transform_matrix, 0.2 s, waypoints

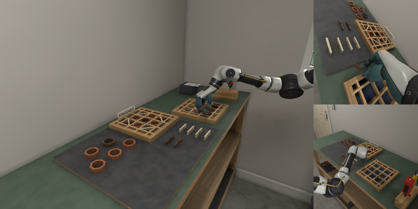R 516 -466 70, -3 11 -99, 99 10 -2, 1, tips 15 40 124, 21 57 124, 3 55 125, -10 40 66, -21 39 59. Base. Camera 769 443 469, 0 -93 -36, -100 1 -2
matrix: -0.100 0.995 -0.028 0.516 0.989 0.102 0.110 -0.466 0.113 -0.016 -0.994 0.070; gripper: 0.001; thumb: 0.015 0.040 0.124; index: 0.021 0.057 0.124; middle: 0.003 0.055 0.125; ring: -0.010 0.040 0.066; little: -0.021 0.039 0.059
base: 0.000 0.000 0.000

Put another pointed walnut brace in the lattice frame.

matrix: -0.219 0.975 -0.044 0.492 0.965 0.223 0.135 -0.508 0.141 -0.012 -0.990 0.069; gripper: 0.000; thumb: 0.016 0.056 0.118; index: 0.020 0.049 0.122; middle: 0.004 0.049 0.121; little: -0.021 0.040 0.059
